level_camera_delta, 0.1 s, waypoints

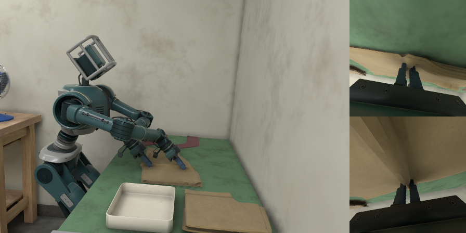R 81 532 1358, 67 74 -3, 3 0 100, 10. L -95 531 1362, 67 74 -4, 5 1 100, 11. Base. Camera 551, 1 20 98, 100 -7 0

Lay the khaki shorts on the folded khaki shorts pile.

R500506498501501501496 L501504501501500502495 B499500500
